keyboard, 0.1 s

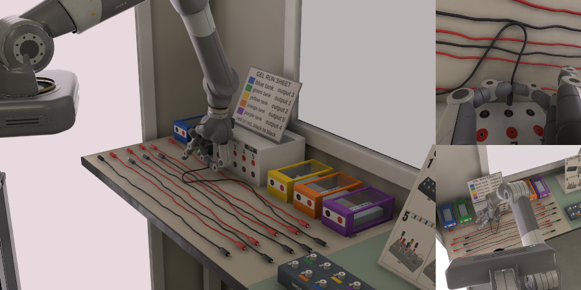R -29 787 1828, -11 99 9, -60 -14 79, 0, tips 0 -6 157, 30 103 174, 0 15 159, -30 103 174. Base. Camera 1590, -1 36 93, 100 1 0

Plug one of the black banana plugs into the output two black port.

> d2 w1
